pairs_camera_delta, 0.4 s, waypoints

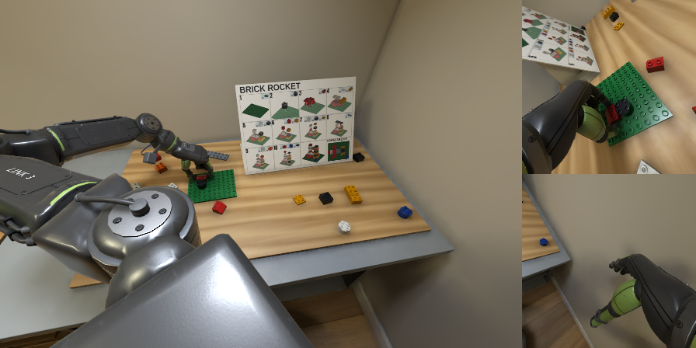R 461 131 170, 0 70 72, 78 -45 44, 96, tips 15 -12 123, 21 106 124, 4 106 125, -13 107 122, -28 104 102. L -206 8 669, 1 70 71, -98 14 -13, 21, tips 14 -22 124, 15 -72 125, 7 -45 63, -10 -43 56, -22 -42 51. Base. Head 51 46. Camera 524, 0 -70 -72

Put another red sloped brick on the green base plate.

R: position x=+0 y=+0 z=+0 rotation rx=+0.1 ry=-0.1 rz=+0.0 | L: position x=+22 y=-18 z=-29 rotation rx=+0.1 ry=-0.9 rz=-1.1 grip=+7 thumb thumb_x=+0 thumb_y=+5 thumb_z=+0 index index_x=+0 index_y=-5 index_z=+0 middle middle_x=+0 middle_y=+1 middle_z=+11 ring ring_x=+0 ring_y=+2 ring_z=+4 little little_x=+1 little_y=+3 little_z=+9 | base forward=+0 left=+0 turn_left=+0.0
